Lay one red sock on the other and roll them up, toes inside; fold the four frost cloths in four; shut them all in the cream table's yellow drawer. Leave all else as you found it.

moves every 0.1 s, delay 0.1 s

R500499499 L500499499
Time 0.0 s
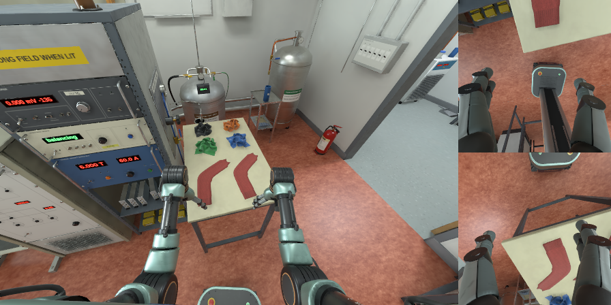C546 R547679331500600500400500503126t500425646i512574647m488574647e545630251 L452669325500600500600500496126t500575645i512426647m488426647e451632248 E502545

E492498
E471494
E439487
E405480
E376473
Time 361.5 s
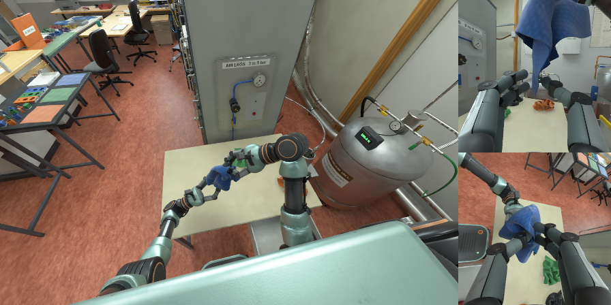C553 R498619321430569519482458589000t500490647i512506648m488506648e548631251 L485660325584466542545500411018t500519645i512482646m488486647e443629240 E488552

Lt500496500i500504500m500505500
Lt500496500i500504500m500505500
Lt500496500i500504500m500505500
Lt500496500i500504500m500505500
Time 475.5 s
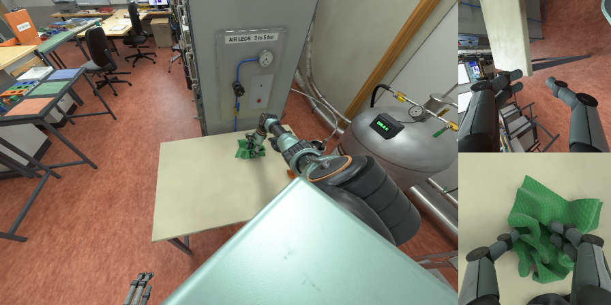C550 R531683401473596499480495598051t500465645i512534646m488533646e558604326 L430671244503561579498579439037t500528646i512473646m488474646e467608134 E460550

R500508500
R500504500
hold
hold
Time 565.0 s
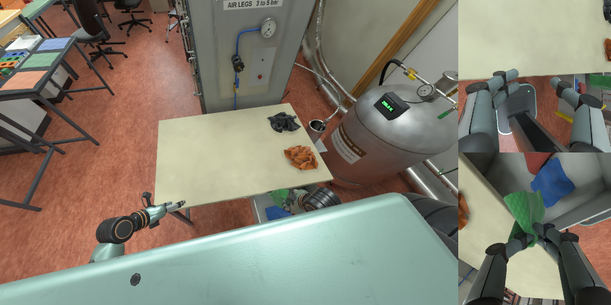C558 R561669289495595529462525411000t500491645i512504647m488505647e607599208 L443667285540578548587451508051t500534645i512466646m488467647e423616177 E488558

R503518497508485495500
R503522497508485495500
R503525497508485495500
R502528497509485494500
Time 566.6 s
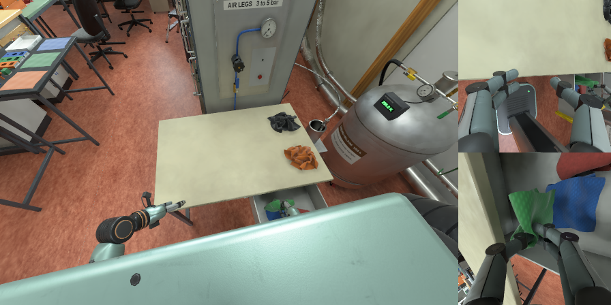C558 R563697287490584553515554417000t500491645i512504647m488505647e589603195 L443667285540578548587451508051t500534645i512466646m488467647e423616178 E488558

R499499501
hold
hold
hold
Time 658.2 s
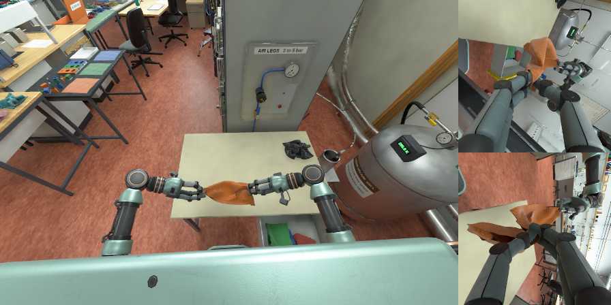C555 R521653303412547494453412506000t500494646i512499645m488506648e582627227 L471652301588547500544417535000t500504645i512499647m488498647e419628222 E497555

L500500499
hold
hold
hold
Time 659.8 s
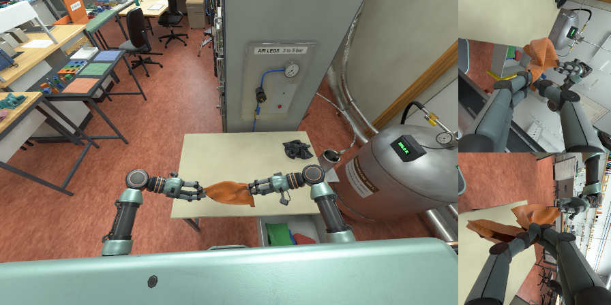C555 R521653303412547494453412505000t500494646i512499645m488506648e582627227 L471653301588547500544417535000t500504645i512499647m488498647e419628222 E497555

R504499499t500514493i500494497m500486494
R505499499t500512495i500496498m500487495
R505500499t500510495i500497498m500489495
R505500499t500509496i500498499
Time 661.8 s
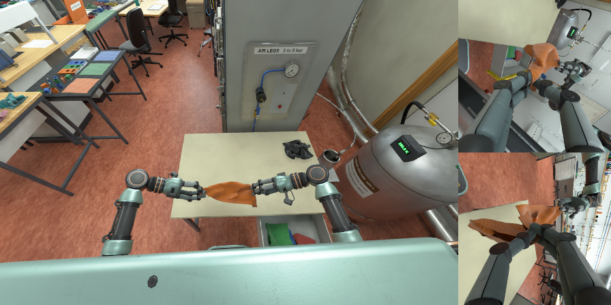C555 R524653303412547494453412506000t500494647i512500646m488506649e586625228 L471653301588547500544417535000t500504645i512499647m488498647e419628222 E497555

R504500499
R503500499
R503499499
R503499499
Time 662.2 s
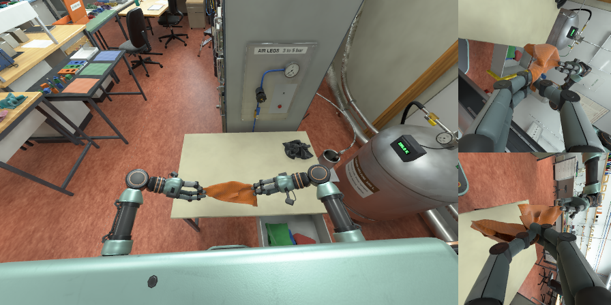C555 R526653303412547494453412505000t500494647i512500646m488506649e587625228 L471653301588547500544417535000t500504645i512499647m488498647e419628222 E497555

R504499499
R504499499
hold
hold
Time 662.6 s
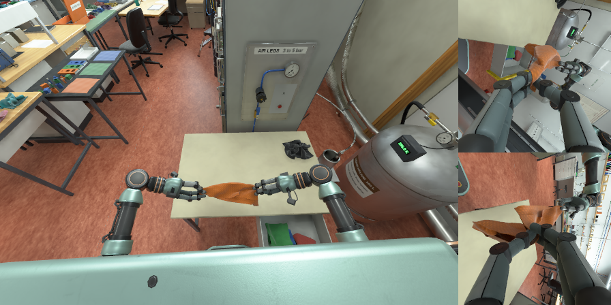C555 R527653303412547494453412506000t500494647i512500646m488506649e589624228 L471653301588547500544417535000t500504645i512499647m488498647e419628222 E497555

hold
hold
hold
R499499499
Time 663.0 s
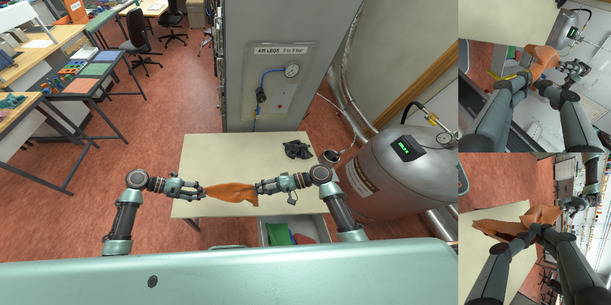C555 R527653303412547494453412506000t500494647i512500646m488506649e589624228 L471653301588547500544417535000t500504645i512499647m488498647e419628222 E497555

hold
hold
hold
hold
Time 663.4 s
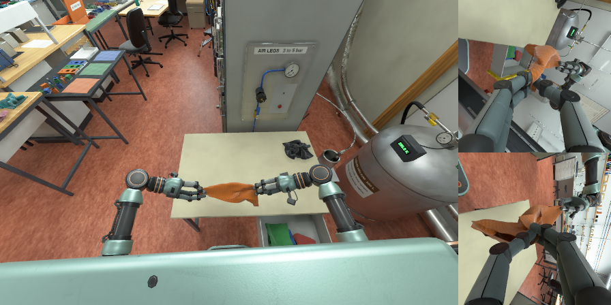C555 R527653303412547494453412506000t500494647i512500646m488506649e589624228 L471653301588547500544417535000t500504645i512499647m488498647e419628222 E497555

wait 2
R501500498
R502500498
R503499499
R504499499
R504499499
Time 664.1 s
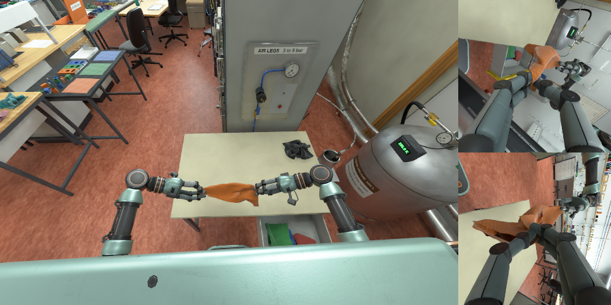C555 R528653303412547494453412506000t500494647i512500646m488506649e590624228 L471653301588547500544417535000t500504645i512499647m488498647e419628222 E497555

R503500499
hold
hold
hold
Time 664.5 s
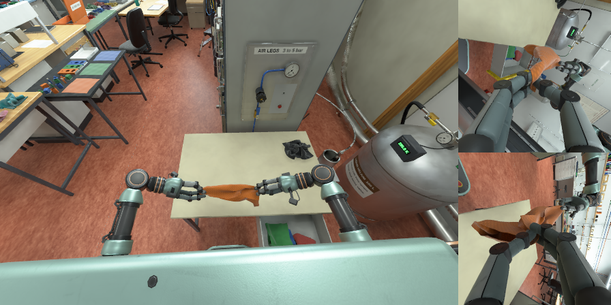C555 R529653303412547494453412506000t500494647i512500646m488506649e591623228 L471653301588547500544417535000t500504645i512499647m488498647e419628222 E497555

hold
hold
hold
hold
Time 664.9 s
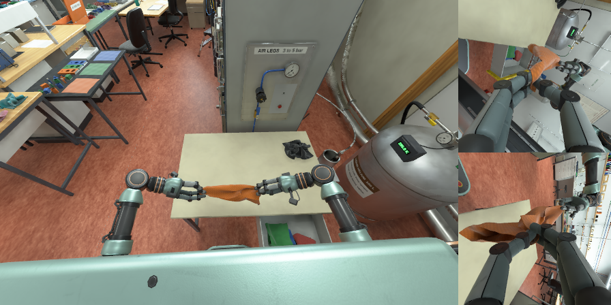C555 R529653303412547494453412506000t500494647i512500646m488506649e591623228 L471653301588547500544417535000t500504645i512499647m488498647e419628222 E497555

hold
hold
hold
hold
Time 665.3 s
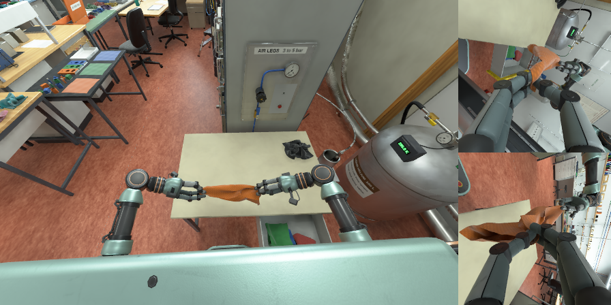C555 R529653303412547494453412506000t500494647i512500646m488506649e591623228 L471653301588547500544417535000t500504645i512499647m488498647e419628222 E497555

hold
hold
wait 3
R501499499
R502499499
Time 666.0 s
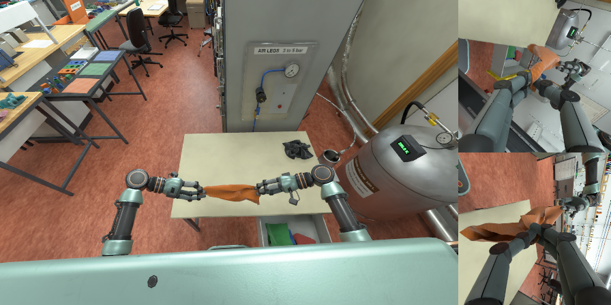C555 R529653303412547494453412506000t500494647i512500646m488506649e591623228 L471653301588547500544417535000t500504645i512499647m488498647e419628222 E497555

R503499499
R503499499
R503499499
hold
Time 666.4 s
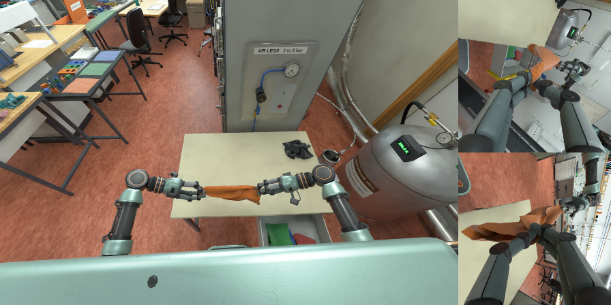C555 R530653304412547494453412505000t500494647i512500646m488506649e592623228 L471653301588547500544417535000t500504645i512499647m488498647e419628222 E497555

R501499498
hold
hold
hold
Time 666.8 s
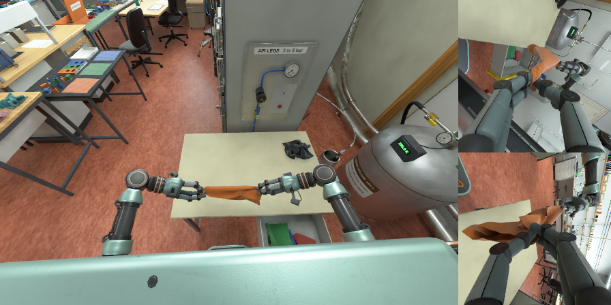C555 R530653303412547494453412506000t500494647i512500646m488506649e593622228 L471653301588547500544417535000t500504645i512499647m488498647e419628222 E497555

hold
hold
R501499499
R503499499
R504499499
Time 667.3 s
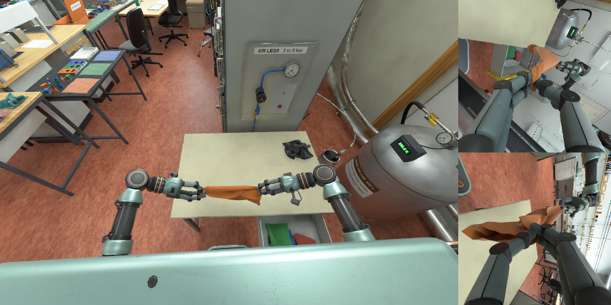C555 R530653303412547494453412505000t500494647i512500646m488506649e593622228 L471653301588547500544417535000t500504645i512499647m488498647e419628222 E497555

R504499499
R503499499
R502499499
hold
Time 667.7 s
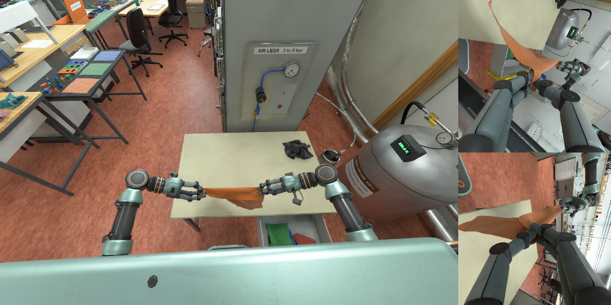C555 R532653303412547494453412505000t500494647i512500646m488506649e595622228 L471653301588547500544417535000t500504645i512499647m488498647e419628222 E497555

R501500499
hold
hold
hold
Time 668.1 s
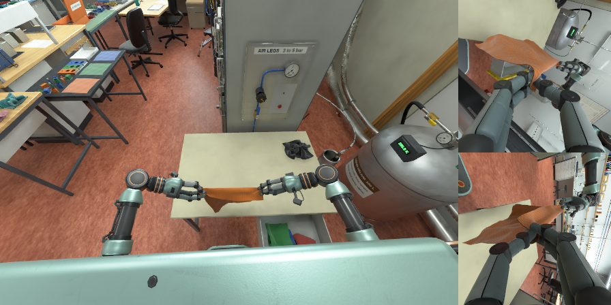C555 R532653303412547494453412506000t500494647i512500646m488506649e595621228 L471653301588547500544417535000t500504645i512499647m488498647e419628222 E497555

hold
hold
hold
hold
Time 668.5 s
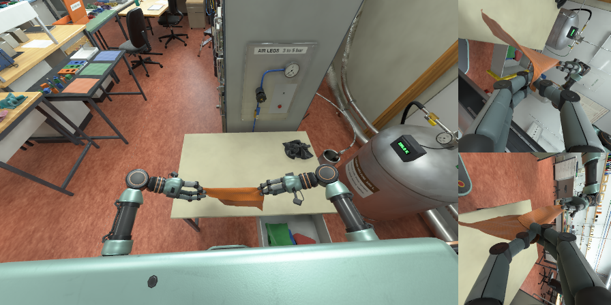C555 R532653303412547494453412506000t500494647i512500646m488506649e595621228 L471653301588547500544417535000t500504645i512499647m488498647e419628222 E497555

hold
hold
hold
hold
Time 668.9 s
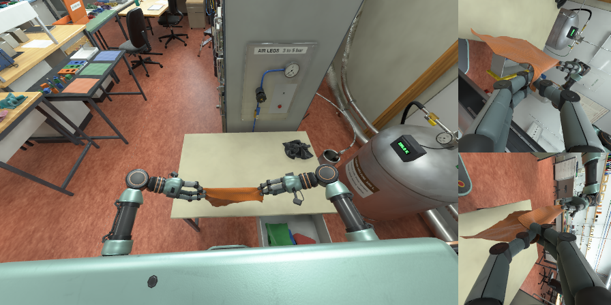C555 R532653303412547494453412505000t500494647i512500646m488506649e595621228 L471653301588547500544417535000t500504645i512499647m488498647e419628222 E497555

hold
hold
hold
hold
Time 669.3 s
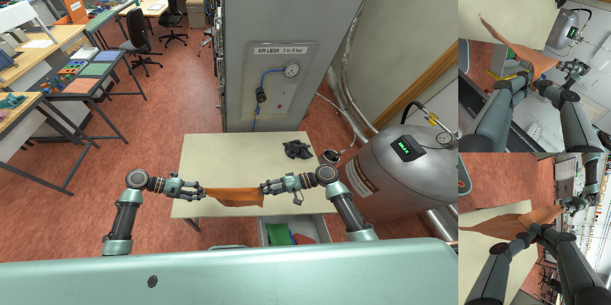C555 R532653303412547494453412505000t500494647i512500646m488506649e595621228 L471653301588547500544417535000t500504645i512499647m488498647e419628222 E497555

hold
hold
hold
hold
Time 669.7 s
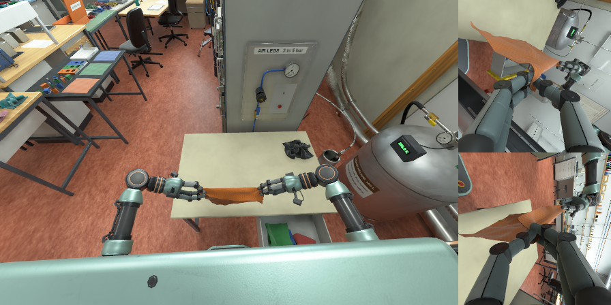C555 R532653303412547494453412505000t500494647i512500646m488506649e595621228 L471653301588547500544417535000t500504645i512499647m488498647e419628222 E497555

hold
hold
R501501499 L501500499
R502504498t500512495i500495498m500487495 L503501499
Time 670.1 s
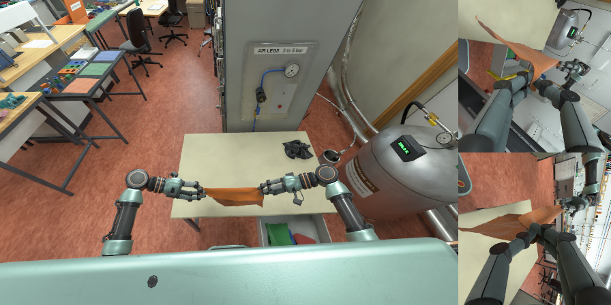C555 R532653303412547494453412505000t500494647i512500646m488506649e595621228 L471653301588547500544417535000t500504645i512499647m488498647e419628222 E497555

R503508497t500519490i500489495m500481491 L506501499
R503510496t500526484i500484491m500475487 L507501499
R504510495 L508501499
R503510495t500526484 L507502499
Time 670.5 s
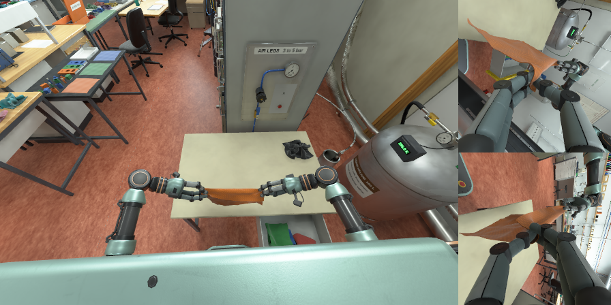C555 R533656303412547494453412506000t500494646i512500646m488506649e595621227 L473653301588547500544417535000t500504645i512499647m488498647e422629222 E497555

R503508497 L506501499
R501505498 L504501499
hold
R500500498
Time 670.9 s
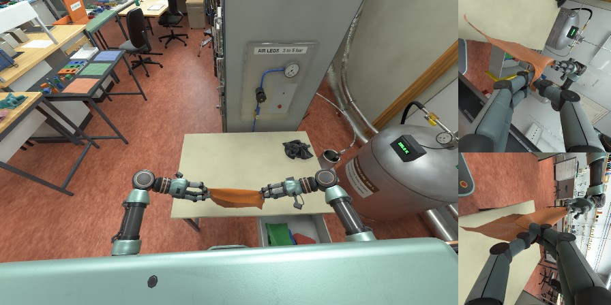C555 R535660302412547494453412505000t500495646i512499645m488506649e594621227 L475654302588547500544417535000t500504645i512499647m488498647e425630222 E497555

hold
hold
hold
L500499499
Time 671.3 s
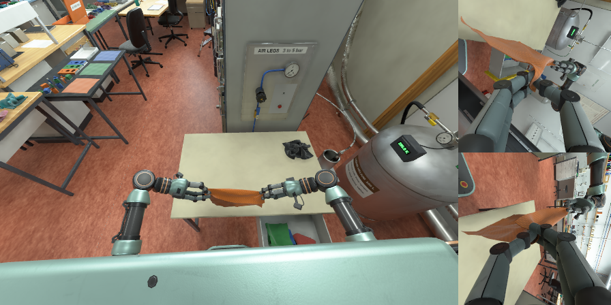C555 R535660301412547494453412505000t500495646i512499645m488506649e595621226 L475654301588547500544417535000t500504645i512499647m488498647e425630222 E497555

hold
L500498499
Re503503500 Le499505501
R500498499e506507500 Le498510501
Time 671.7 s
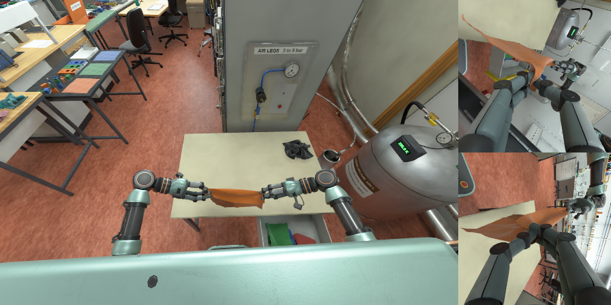C555 R535660301412547494453412505000t500495646i512499645m488506649e594621226 L476654301588547500544417535000t500504645i512499647m488498647e425630222 E497555

Re508510500 Le497514502
Re510511500 Le496516502
R499499499e511513500 Le496519503
Re512514501 Le495520504
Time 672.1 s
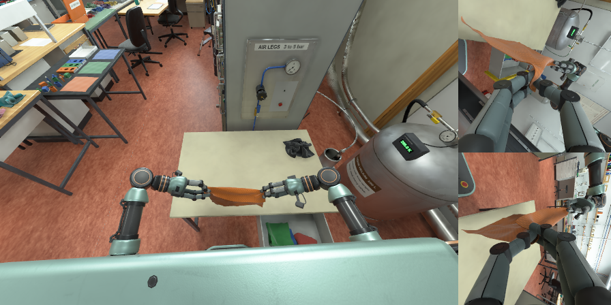C555 R535655302412547494453412505000t500495646i512499645m488506649e597620226 L476649302588547500544417535000t500504645i512499647m488498647e424630222 E497555

Re513514502 Le495521504
Re513512502 Le495520505
Re512511502 Le496518505
Re510509502 Le496515505
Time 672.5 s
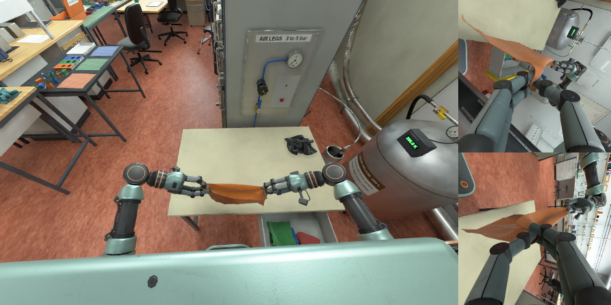C555 R535646302412547495452412505000t500495646i512499645m488506649e602617227 L476640301588547500544417535000t500504645i512499647m488498647e423629224 E497555

R500500499e508508502 L499500499e497513504
Re506505501 Le498509503
hold
hold
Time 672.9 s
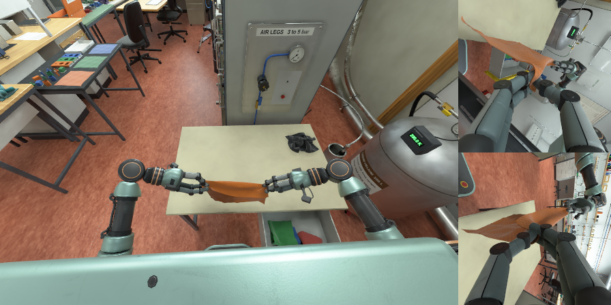C555 R535640301412547494453412506000t500495646i512499645m488506649e606614228 L475635301588547500544417535000t500504645i512499647m488498647e421629225 E497555

hold
L500500499
hold
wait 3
R499507502 L499508502501500500500
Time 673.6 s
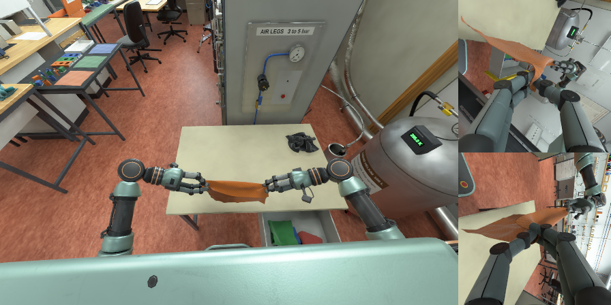C555 R535640301412547494453412505000t500495646i512499645m488506649e606614228 L476635302588547500544417535000t500504645i512499647m488498647e421629225 E497555

R499514505500501500500 L499516506
R499521509 L499524510
R500525513500502500500 L499528515500499500500
R500525516 L499528519
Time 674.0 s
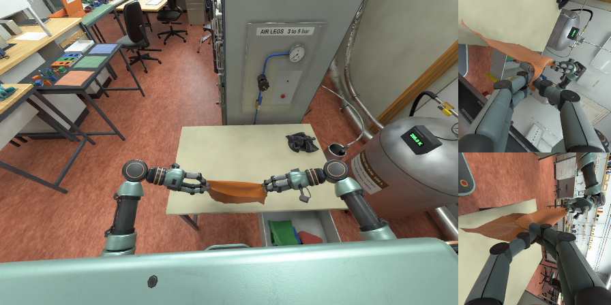C555 R535645304412547495453412506000t500495646i512499645m488506649e602617229 L475640304588547500544417534000t500504645i512499647m488498647e423629226 E497555

R499523519 L499526522501499500500
R499521521500501499500 L499523524501499501500
R499520523 L499522526
R499519524500502500500 L498521527500499500500
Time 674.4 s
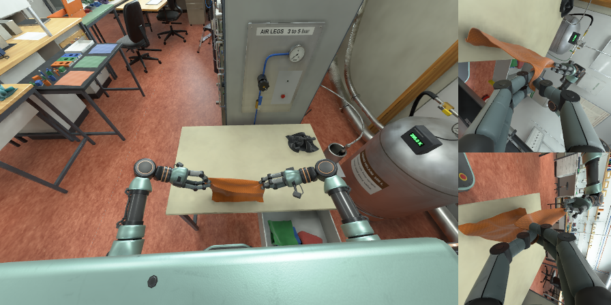C555 R534655312412547496453412507000t500495646i512499645m488506649e592623234 L475651313588547501543417535000t500504645i512499647m488498647e427630233 E497555

R499519525 L499521527500498500500
R499520525501502499500 L499521527
R499519525501502499500 L499521527501498501500
R499519525500502499500 L499520527501498501500
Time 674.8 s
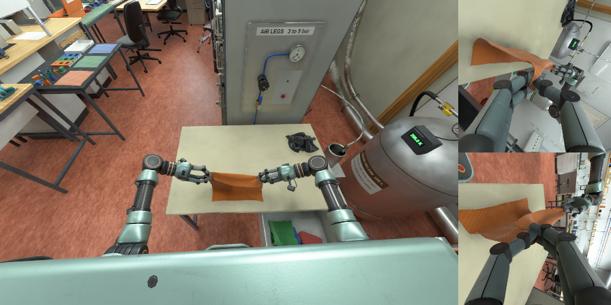C555 R534664322411546498454412508000t500495646i512499645m488506649e585625244 L475661325588547503543417536000t500504645i512499647m488498647e429629243 E497555

R499518525500502500500 L499519527501498500500
R499517527500502500500 L499518528500498500500
R499515528500503499500 L499517529500497500500
R499514529 L499516530
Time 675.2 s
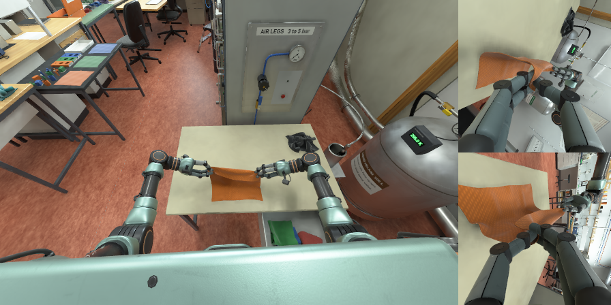C555 R534672333411546500454412509000t500495646i512499645m488506649e579625256 L475669336588546505542417536000t500504645i512499647m488498647e430625256 E497555

R500513527500502499500 L499514529501498501500
R500510523500502500500 L499510524501498501500
R500506516 L499507516500498501500
R499502507 L500503506
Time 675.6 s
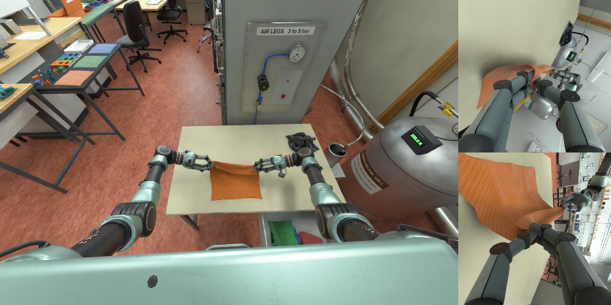C556 R534677344411546503454412510000t500495646i512500645m488506649e575620269 L474675348588547508541417537000t500504645i512499647m488498647e431618269 E497555

R499500501501501499500 L500500501
hold
hold
hold
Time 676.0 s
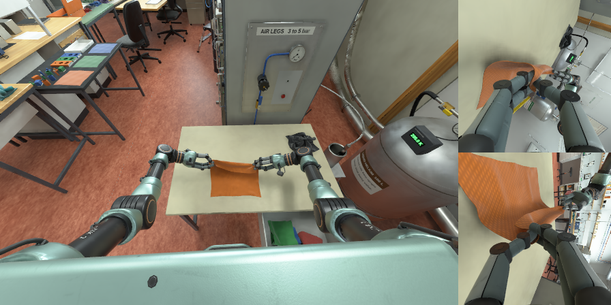C556 R533678346412547504454412510000t500495646i512500645m488506649e575619271 L474676350588547508541417538000t500504645i512499647m488498647e431616272 E497555

hold
R501499497 L500498493501501500500
R502500493500499500500 L500497486502502500500
R502502489 L501497478502502500500
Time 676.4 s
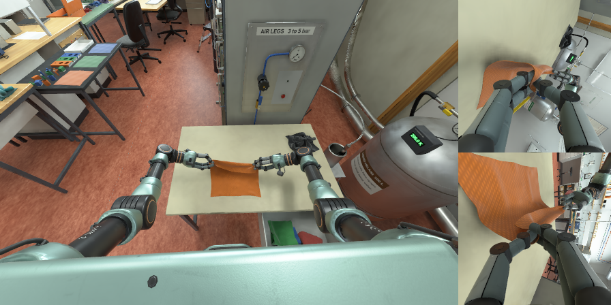C556 R534679346412547504454412511000t500495646i512500645m488506649e575619271 L474676349588547508541417538000t500504645i512499647m488498647e431617271 E497555

R502503486500498500500 L501497475503503500500
R502505483500498500500 L501501473503504500500
R502505483500498500500 L501504474504504500500
R502507482500497500500 L502507475503504500500
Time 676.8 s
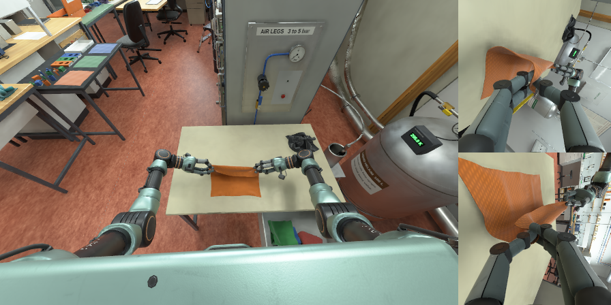C555 R535680341412547502453412509000t500495646i512500645m488506649e576621268 L475676341588547506543416533000t500504645i512499647m488497647e431623261 E497555

R502508482500497500500 L502509476503504500500
R502509483500497500500 L502512478503504500500
R502510484 L501514478504505500500
R502512484500498500500 L501516479504505500500
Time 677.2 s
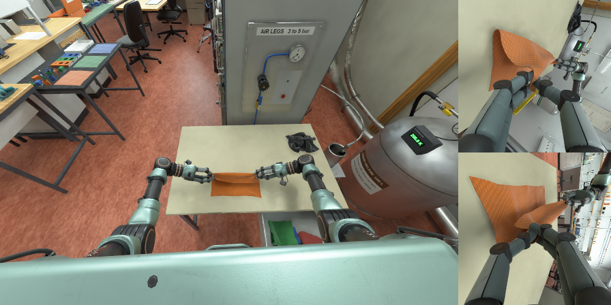C555 R535684335412547499453412508000t500495646i512499645m488506649e577622264 L475680331588547504545415527000t500504645i512499647m488497647e431626254 E497555

R502513484500498500500 L501518481503504500500
R501513486500497500500 L502519483503504500500
R501514487 L502519485503503500500
R501512491 L502515488503503500500
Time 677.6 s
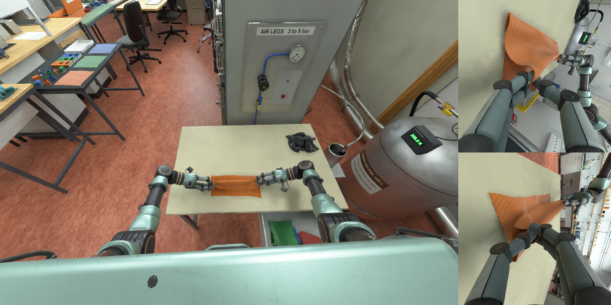C555 R536689329412547496453412506000t500495646i512499645m488506649e577623262 L476687323588547501546414520000t500504645i512499647m488497647e432627251 E497555

R501508493500499500500 L501511491
R500504496 L500505495
hold
hold
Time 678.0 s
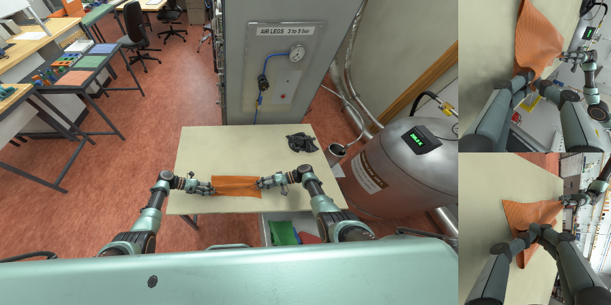C555 R537693326412547494453412506000t500495646i512499645m488506649e576623263 L477693320588547499547413517000t500504645i512499647m488497647e432627250 E497555

hold
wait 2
L500499500
hold
hold
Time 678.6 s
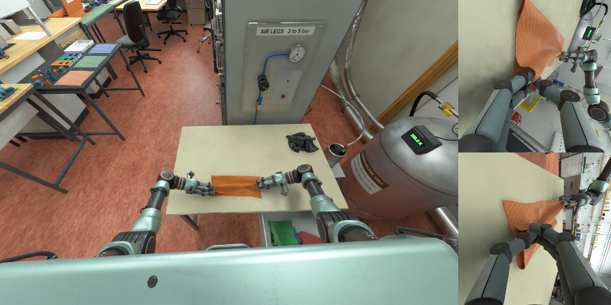C555 R537693326412547494453412506000t500495646i512499645m488506649e576623263 L477693320588547499547413517000t500504645i512499647m488497647e432627250 E497555

hold
R500499497 L500499498
R500499495 L500499496501501500500
R500499493501500500500 L500500494
R500499491 L499500493502501500500
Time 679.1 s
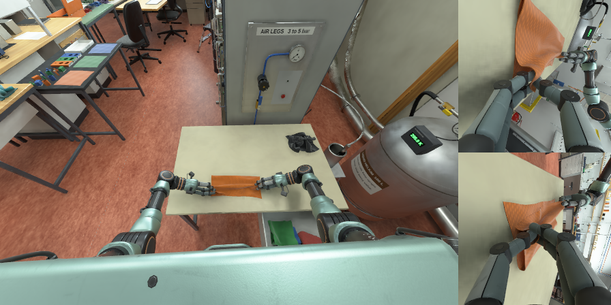C555 R536693325412547494453412506000t500495646i512499645m488506649e576623262 L477693319588547499547413516000t500504645i512499647m488497647e432627250 E497555

R500499490 L499499492
R500499491501500500500 L500499493502501500500
R500500493 L500499494
R501500495 L500500496
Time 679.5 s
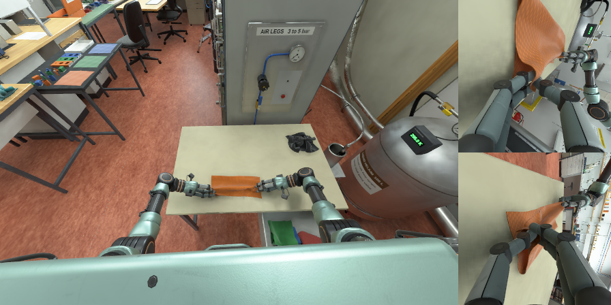C555 R537694322412547495453412504000t500495646i512499645m488506649e577625258 L477693317588547499547413514000t500504645i512499647m488497647e432628247 E497555

hold
R500499498500499500500 L500499499
hold
hold
